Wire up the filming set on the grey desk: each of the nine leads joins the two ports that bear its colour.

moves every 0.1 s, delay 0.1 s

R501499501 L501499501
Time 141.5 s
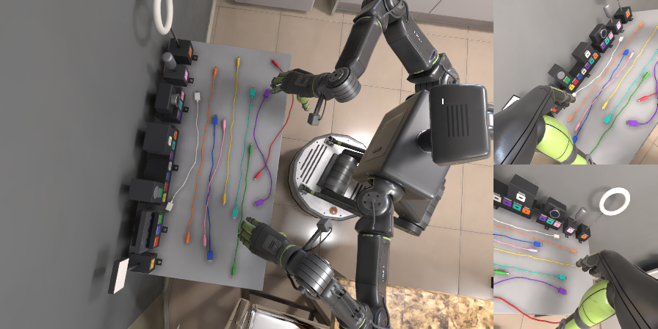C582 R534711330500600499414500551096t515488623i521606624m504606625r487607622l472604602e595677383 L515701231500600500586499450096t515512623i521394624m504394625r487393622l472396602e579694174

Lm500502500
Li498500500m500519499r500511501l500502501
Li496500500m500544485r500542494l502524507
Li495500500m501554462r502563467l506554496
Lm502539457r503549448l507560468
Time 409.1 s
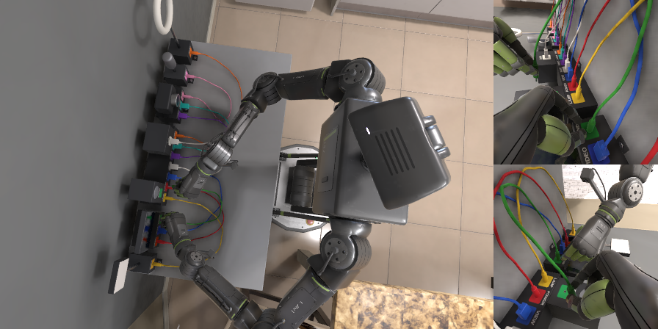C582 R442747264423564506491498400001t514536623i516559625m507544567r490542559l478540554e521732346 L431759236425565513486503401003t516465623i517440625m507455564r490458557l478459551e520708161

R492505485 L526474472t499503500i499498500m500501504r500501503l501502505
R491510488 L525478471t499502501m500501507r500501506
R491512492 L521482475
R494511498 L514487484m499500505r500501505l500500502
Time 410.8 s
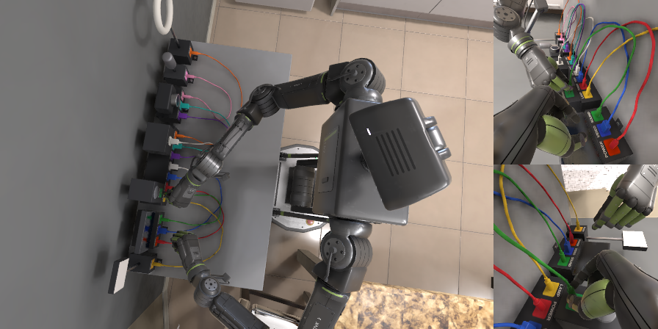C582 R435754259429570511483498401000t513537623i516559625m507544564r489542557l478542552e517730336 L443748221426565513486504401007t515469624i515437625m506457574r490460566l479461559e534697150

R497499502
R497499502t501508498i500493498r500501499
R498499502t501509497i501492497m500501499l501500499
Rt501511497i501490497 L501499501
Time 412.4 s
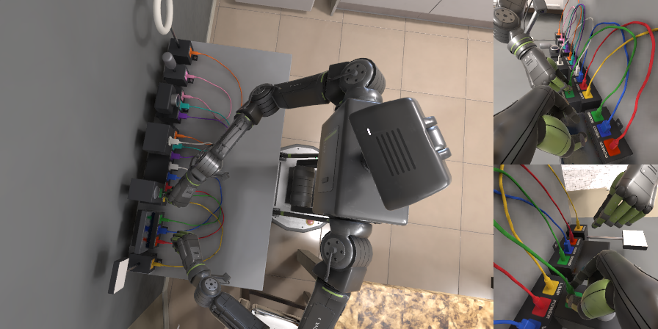C582 R435754259429570511483498401000t514537624i516559626m507544565r490542558l478541553e518730336 L443748221426565513486504401007t515469624i515437625m506457574r490460566l479461559e534696150

R501500500i501493498m500500499r500501499
R500500501t501507498l501501499
R498499501
R497498502
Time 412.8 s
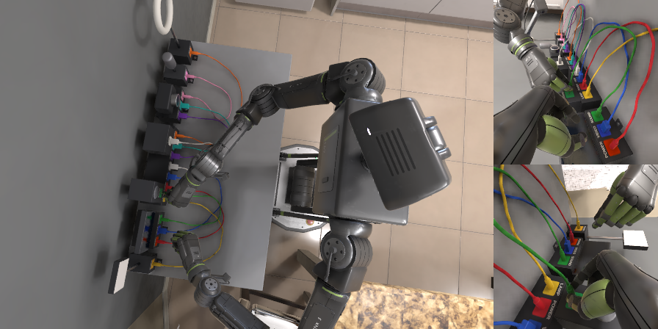C582 R435754259429570511483498401000t514537624i516559625m507544565r490543557l478541552e517730336 L443748221426565513486504401007t515469624i515437625m506457574r490460566l479461559e534696150

R497498501
hold
hold
Rt501509498i501492497m500501499r500500499
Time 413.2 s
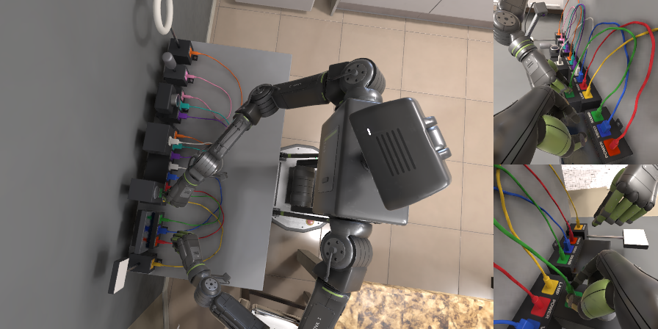C582 R434754259429570511483498401000t514537624i516559625m507544565r490543557l479542552e517729336 L443748221426565513486504401007t515469624i515437625m506457574r490460566l479461559e534696150

Rt501507498i501493498
R500499502t501509497i501491497
R498499502500499499500t502515495i503486495
R497498502499499498500t503520492i504480491
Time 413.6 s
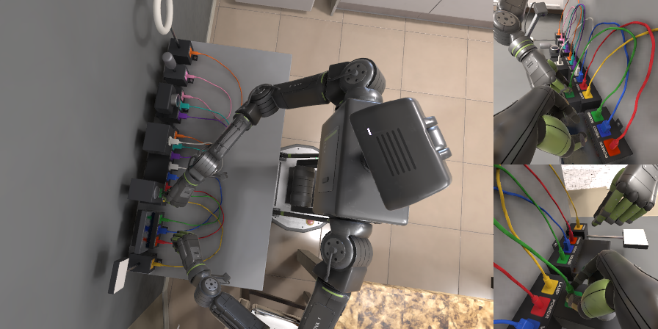C582 R434754259429570511484498401000t514538624i516559625m507545564r490543557l479542552e517729336 L443748221426565513486504401007t515469624i515437625m506457574r490460566l479461559e534696150

R496498502499499498500t503522491i504478490l500500499
R496498502500499498500t502524489i502475488m500500499
R496498502t503525489i503475488
R495499503501499500500
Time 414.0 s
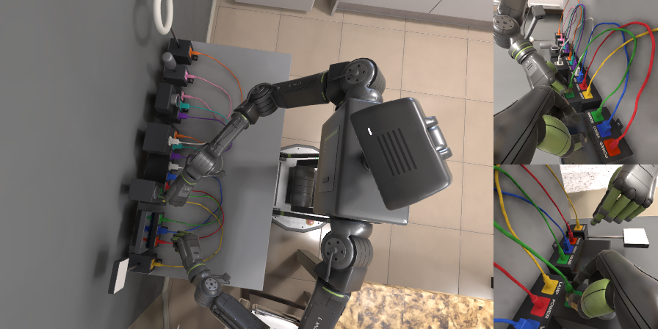C582 R433754259432573509485498401000t515539623i516557625m507545563r490543556l478542551e515727336 L443747221425565513486504401007t515469624i515437625m506457574r490460566l479461559e534697150

R494499504t502525488r500501499
R493499505501499501500
R493499505502499501500
R492499506
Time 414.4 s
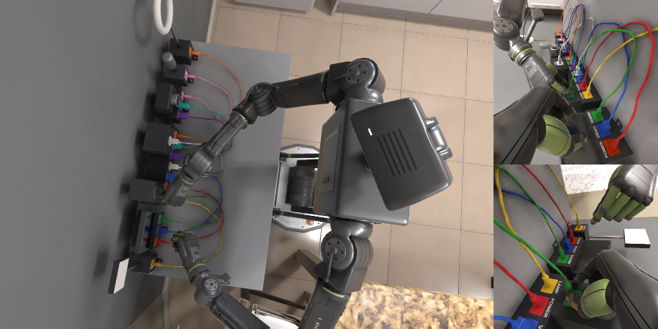C582 R432754260432572509487499401000t516539623i516558625m507545563r490543556l478542551e514726336 L443748221425565513486504401007t515469624i515437625m506457574r490460566l479461559e534697150

R492500506501500501500
R491500506501500501500
R490500507502500501500
R490500507t499524489
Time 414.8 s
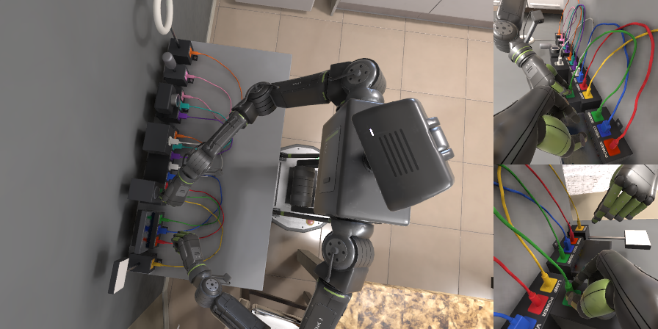C582 R431753260431572508488501401000t517540623i516558625m507545563r490543556l478542551e514725336 L444747221425565513486504401007t515469624i515437625m506457574r490460566l479461559e534697150

R489501508t501524489
R489501508501501501500
R489501507
R490501506500502501500
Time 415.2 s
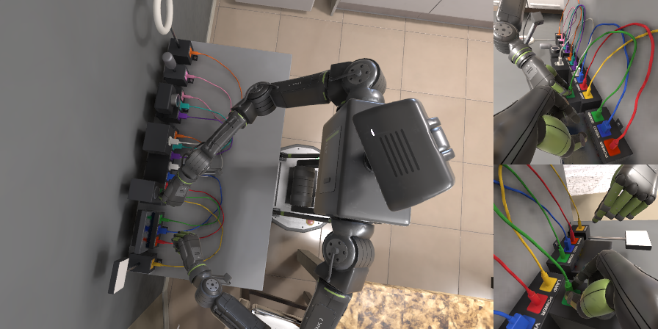C582 R431753260431572509489502401000t519540623i516557625m507545563r490543556l478542551e513724335 L444747221425565513486504401007t515469624i515437625m506457574r490460566l479461559e534697150

R495501504498503501500
R499501502496504500500
R499501502
hold
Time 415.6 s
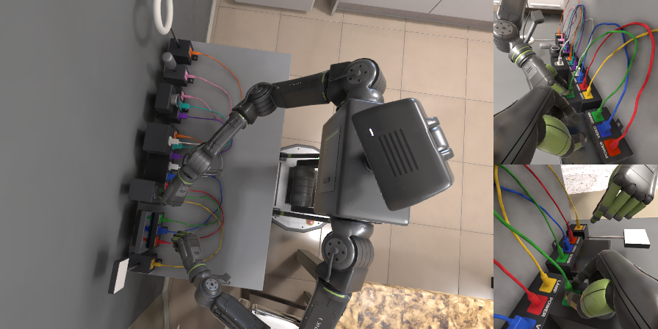C582 R431753259432573508486498401000t517539623i516557625m507545563r490543556l478542551e515726336 L443747222425565513486504401007t515469624i515437625m506457574r490460566l479461559e533697150

R498501503500501501500
hold
hold
R498500504
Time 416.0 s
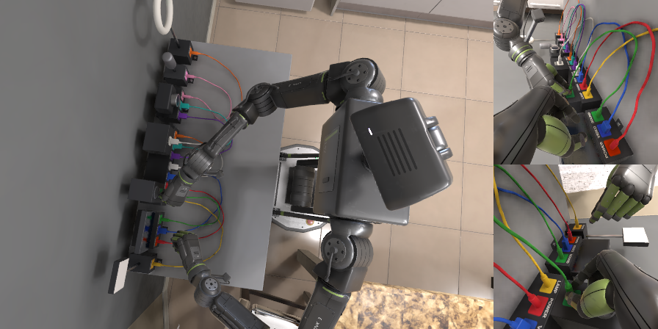C582 R431753259432572508485497401000t517539623i516557625m507545563r490543556l478542551e515726336 L443748221425565513486504401007t515469624i515437625m506457574r490460566l479461559e533697150

R497500505t503526488i505475488
R495500505
R493499506
R492499507501501501500
R491500507
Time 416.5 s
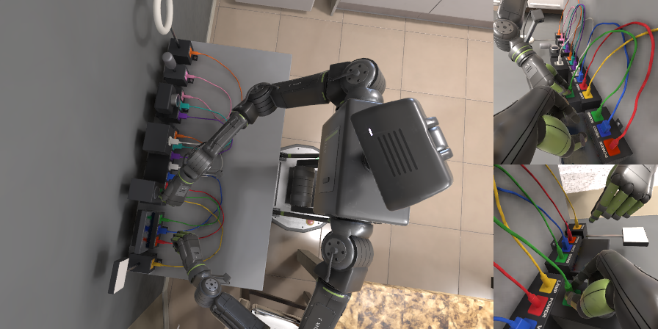C582 R431753260432573508486497401000t518539623i516557625m507545563r490543556l478542551e514726336 L444747221425565513486504401007t515469624i515437625m506457574r490460566l479461559e534697150

R489500508
R488501508t500525489
R487501509501502501500
R486501509
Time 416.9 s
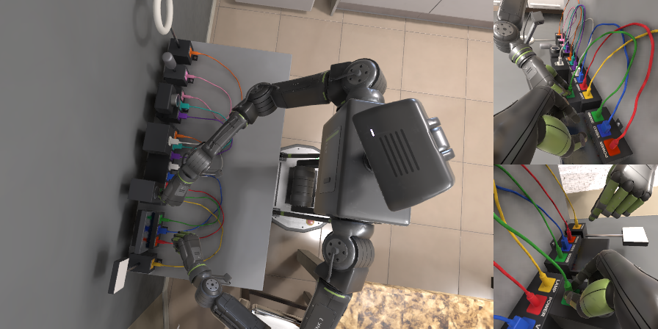C582 R431753260432573508486498401000t520539623i516557624m507545563r490543556l478542551e514725335 L444747221425565513486504401007t515469624i515437625m506457574r490460566l479461559e534697150

hold
R489502507
R496502504500501501500
R500501502500500500500
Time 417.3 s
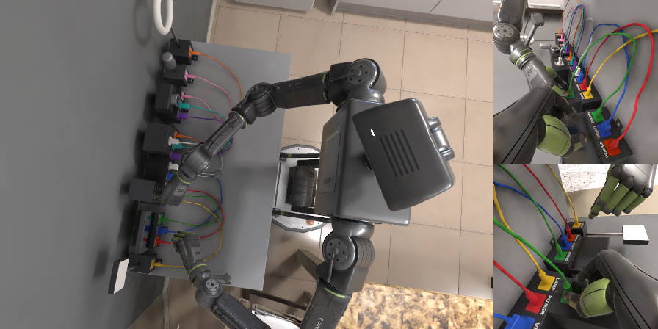C582 R430753260432573509485498401000t520538624i516556624m507545563r490543556l478542551e514725335 L444747221425565513486504401007t515469624i515437625m506457574r490460566l479461559e534697150

R499501502500500500500
hold
R499501503
hold
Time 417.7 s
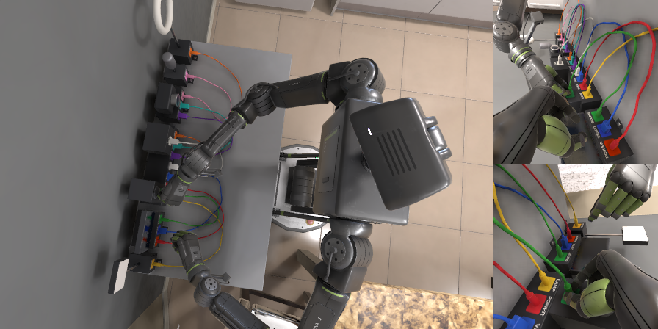C582 R430753260432573508486497401000t519538624i516556624m507545563r490543556l478542551e514726336 L443748222426565513486504401007t515469624i515437625m506457574r490460566l479461559e533697150

Rt500521491i503482492 Lt500507500i500494500
R498500501t500507498i501494498 L504497501t500517500i500484500
R498499500t500499500i500501500 L509495500
R500495500t500498500i500503500 L517492499
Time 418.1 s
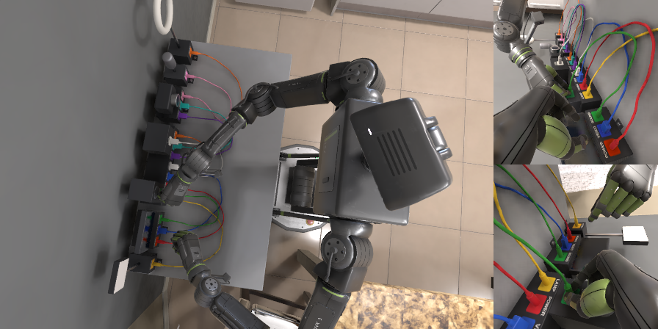C582 R430753260432573508486498401000t519536625i516556624m507545563r490543556l478542551e514725335 L444747221426565513486504401023t515480625i515427625m506457574r490460566l479461559e535695149

R503489500t500496499i500505500 L523489498
R509478500t497482499i499519501m500498503r500498504l500499504 L526487498
R517471500t497479500i499520501m500499504r500499503l500499503 L526488499
R529472502t497485500m499499509r500498506l501498505 L520490499
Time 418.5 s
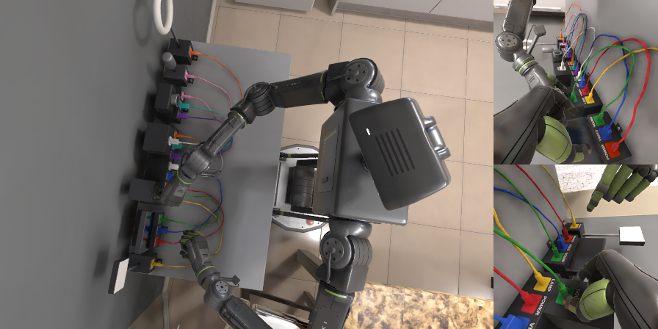C582 R432747259432572508485498401017t518524624i516569625m507544564r490542558l478541553e513724337 L454743220426566513486504401032t515486624i515421625m506457574r490460566l479461559e542687145

R540478504m499499507r500499504l500500503 L512493500
R547487506m500500506r500500504l500500503 L506497501
R550493507i500501500r500500502l500500502
R546496507m500501502r500500502 L500499501
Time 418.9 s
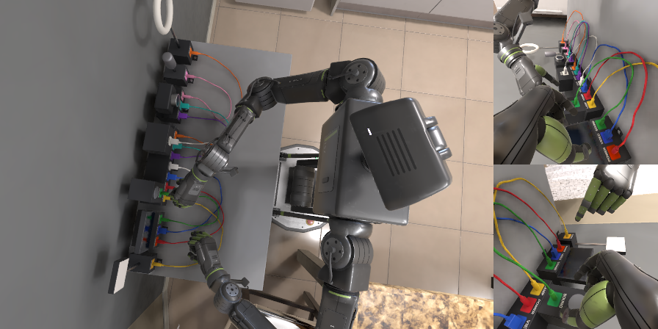C582 R449739261431572508485497401032t516514624i515579625m506543573r490541563l478540557e518729343 L458741219426566513486504401032t515486624i515421625m506457574r490460566l479461559e544684145

R539496506r500500502l500500501
R527497504r500500502l500500501
R517499503r500499501
R508499501r500499501
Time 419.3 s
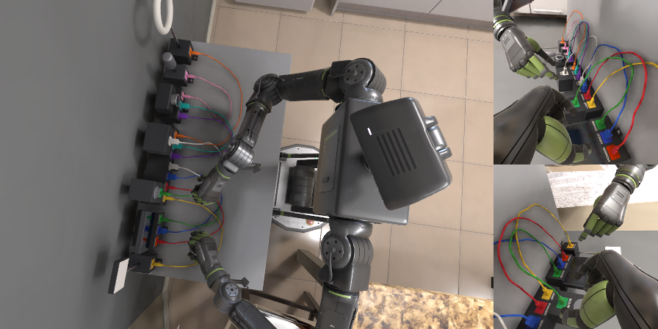C582 R463738262431572508485497401032t516514624i515579625m506544574r490541566l478540558e522733346 L458741219426566513486504401032t515486624i515421625m506457574r490460566l479461559e544684145

Rl501500501
hold
Rl501499501
hold
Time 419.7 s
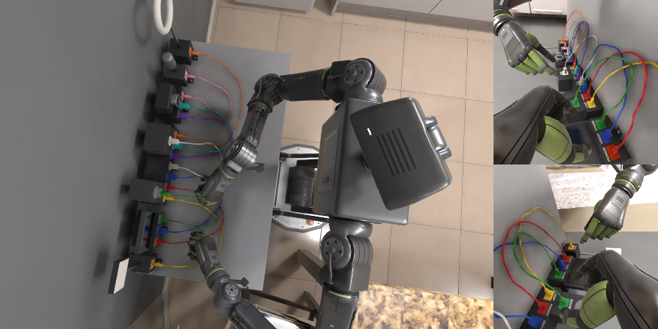C582 R464738262432572509485498401032t516514624i515579625m506544574r490540566l479540559e522733346 L458741219426566513486504401032t515486624i515421625m506457574r490460566l479461559e544684145

hold
hold
hold
hold
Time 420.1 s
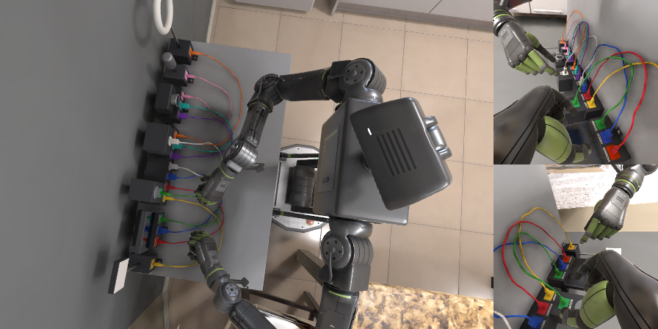C582 R464738262432572509485498401032t516514624i515579625m506544574r490540566l479539560e522733346 L458741219426566513486504401032t515486624i515421625m506457574r490460566l479461559e544684145

hold
hold
hold
hold
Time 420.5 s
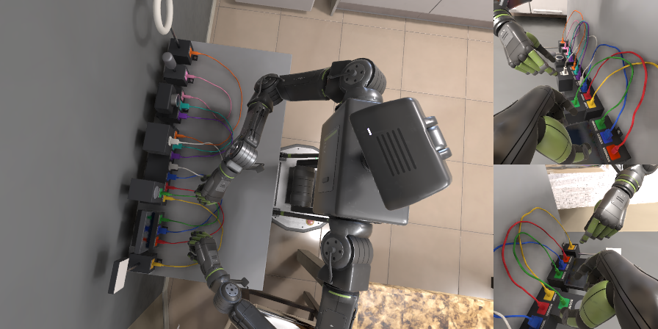C582 R464738262432572509485498401032t516514624i515579625m506544574r490540566l479539560e522733346 L458741219426566513486504401032t515486624i515421625m506457574r490460566l479461559e544684145

done
